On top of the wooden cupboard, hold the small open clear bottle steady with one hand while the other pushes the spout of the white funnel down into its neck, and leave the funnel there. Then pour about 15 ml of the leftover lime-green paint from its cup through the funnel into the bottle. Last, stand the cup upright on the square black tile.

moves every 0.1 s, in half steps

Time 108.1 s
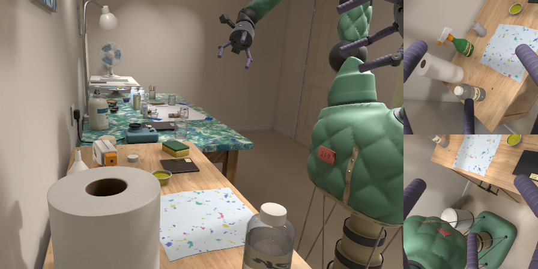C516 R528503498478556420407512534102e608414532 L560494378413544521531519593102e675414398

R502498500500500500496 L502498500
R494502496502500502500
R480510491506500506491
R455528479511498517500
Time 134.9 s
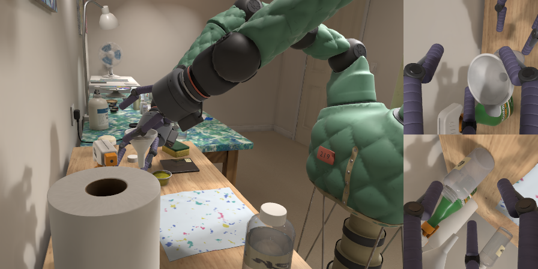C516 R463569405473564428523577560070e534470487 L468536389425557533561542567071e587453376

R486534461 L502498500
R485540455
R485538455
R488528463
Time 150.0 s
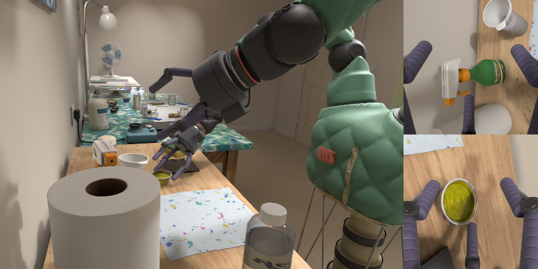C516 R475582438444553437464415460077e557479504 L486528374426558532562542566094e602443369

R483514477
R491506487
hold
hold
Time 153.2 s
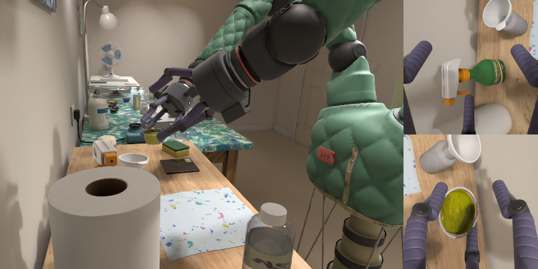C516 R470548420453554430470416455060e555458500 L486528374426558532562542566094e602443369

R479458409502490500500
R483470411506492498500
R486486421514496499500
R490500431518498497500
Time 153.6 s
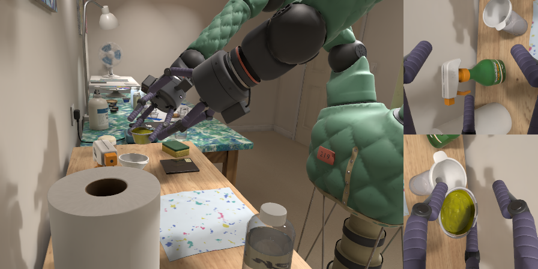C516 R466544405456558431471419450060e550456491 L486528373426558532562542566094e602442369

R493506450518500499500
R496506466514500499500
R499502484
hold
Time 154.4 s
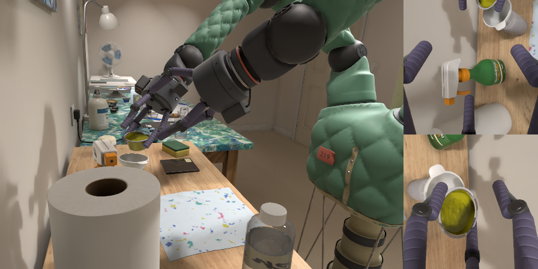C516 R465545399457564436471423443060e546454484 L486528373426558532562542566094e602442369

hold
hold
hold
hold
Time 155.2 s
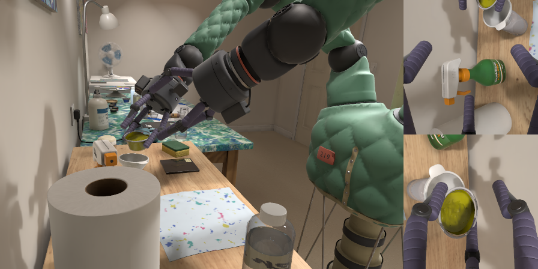C516 R465545399457564436471423443060e546454484 L486528373426558532562542566094e602442369

hold
hold
hold
hold
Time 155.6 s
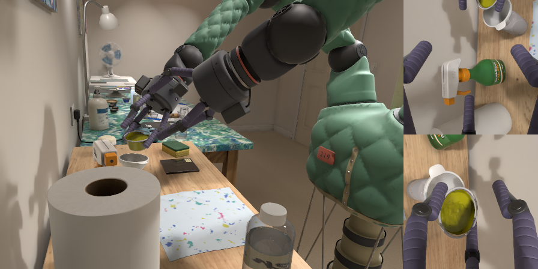C516 R465545399457564436471423443060e546454484 L486528373426558532562542566094e602442369

hold
hold
hold
hold
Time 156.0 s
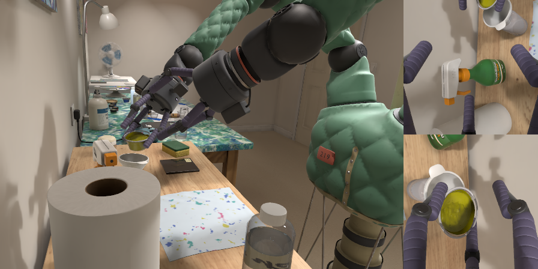C516 R465545399457564436471423443060e546454484 L486528373426558532562542566094e602442369

hold
hold
hold
hold
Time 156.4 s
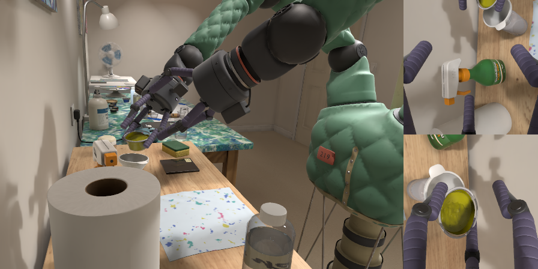C516 R465545399457564436471423443060e546454484 L486528373426558532562542566094e602442369

hold
hold
hold
hold
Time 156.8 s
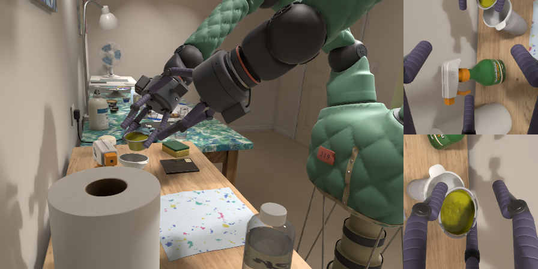C516 R465545399457564436471423443060e546454484 L486528373426558532562542566094e602442369

hold
R504498500506500498500
R504498500510500497500
R504498500514500497500
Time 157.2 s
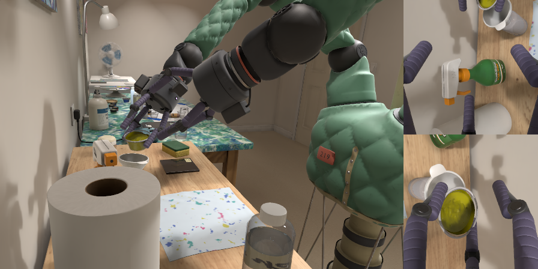C516 R465545399458566438470426440060e545453483 L486528373426558532562542566094e602442369

R504500502514500497500
R504500502514500499500
R504498500512500499500
R504498500514500499500
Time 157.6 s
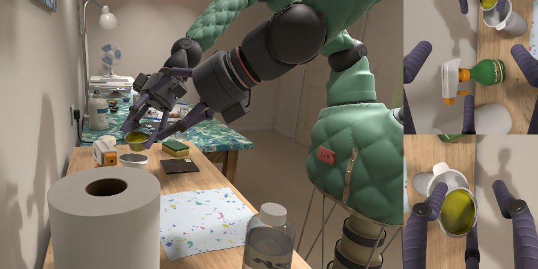C516 R465545398459572444469431435060e544450481 L486528373426558532562542566094e602442369

R504498502514500497500
R500498504514500499500
R500498502518500497500
R500500500526500495500
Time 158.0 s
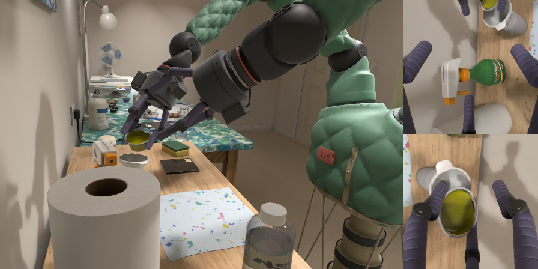C516 R466546398461578451468438428060e544450479 L486528373426558532562542566094e602442369

R500500500536502494500
R498500500540502494500
R498500500542502496500
R498498498540502496500
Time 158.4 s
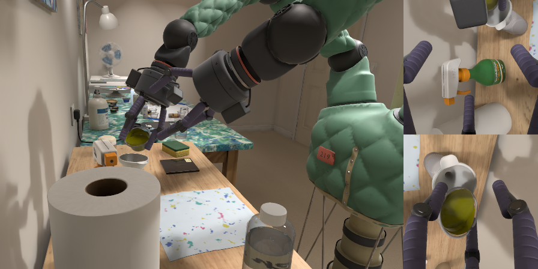C516 R465547398463588470466458416060e545453471 L486528373426558532562542566094e602442369

R500498498538502496500
R502500498534500494500
R502500498528500496500
hold
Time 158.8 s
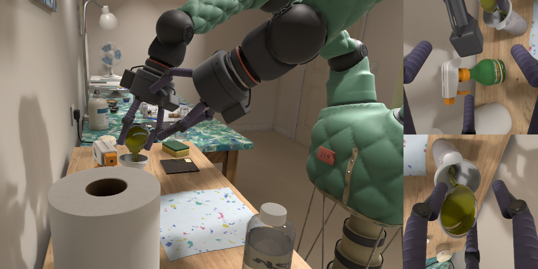C516 R465547397466593489465476410060e546460462 L486528373426558532562542566094e602442369

hold
hold
R502496504500500500500
hold
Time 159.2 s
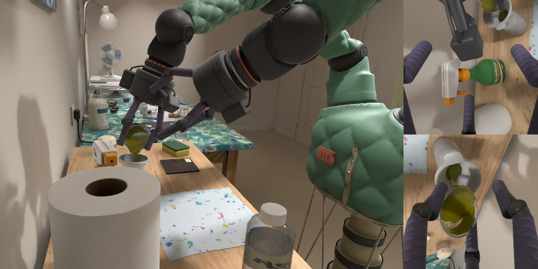C516 R465547397466594490465478409060e546461460 L486528373426558532562542566094e602442369

hold
hold
hold
hold
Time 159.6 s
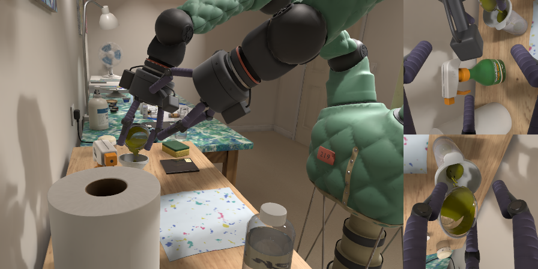C516 R465547397466594490465478409060e546461460 L486528373426558532562542566094e602442369

hold
hold
hold
hold
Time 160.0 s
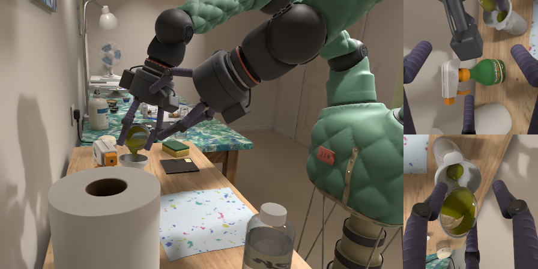C516 R465547397466594490465478409060e546461460 L486528373426558532562542566094e602442369

R502496506
hold
hold
hold
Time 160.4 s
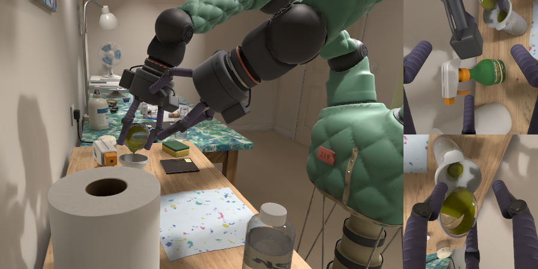C516 R465547397466594490465478409060e546461460 L486528373426558532562542566094e602442369

hold
hold
hold
R502496502488500501500
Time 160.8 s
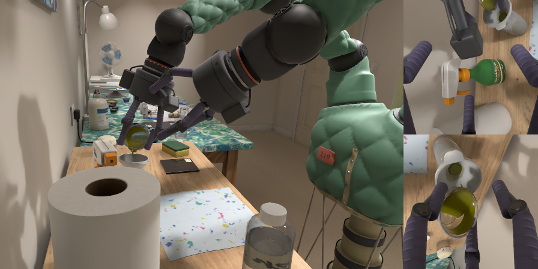C516 R465547397466594490465477409060e546461460 L486528373426558532562542566094e602442369

R502494504474500505500
R502492506464500506500
R504490508458498506500
R504490508456498506500
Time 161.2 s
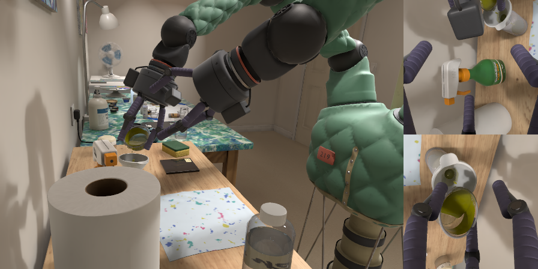C516 R465547398463588471466458416060e545455468 L486528373426558532562542566094e602442369

R504492508456500506500
R504492506462500506500
R504494506468500506500
R504494504472500504500
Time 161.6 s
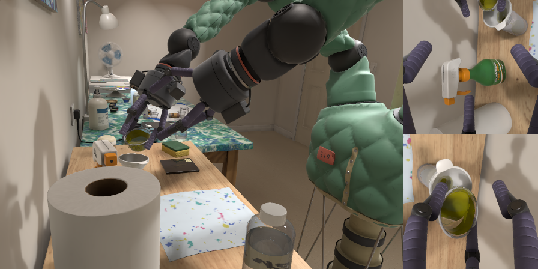C516 R465546398461578452468439427060e545451477 L486528373426558532562542566094e602442369

R502494504476500505500
R502494504480500503500
R502496504484500503500
R502496504486500503500
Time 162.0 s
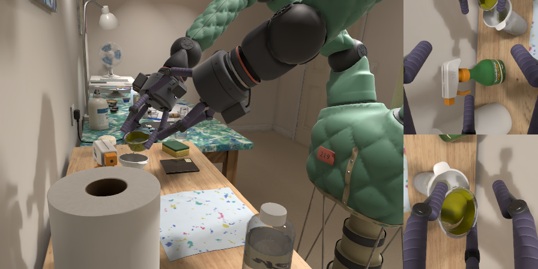C516 R465546399459571443469431435060e544451481 L486528373426558532562542566094e602442369

R502496504486500503500
R504496504486500503500
R504494508484500503500
R507492524484502503500e501508524
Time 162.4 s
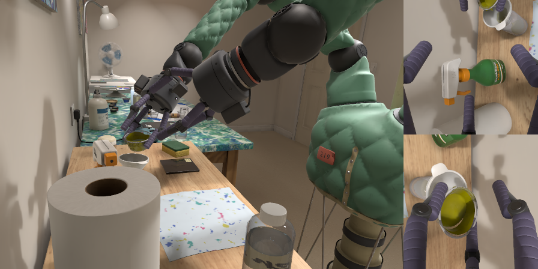C516 R465545399458566437470425441060e544452483 L486528373426558532562542566094e602442369

R510490543482504503500
R514492563482508505500
R521496583480510505500
R528504600482512505500
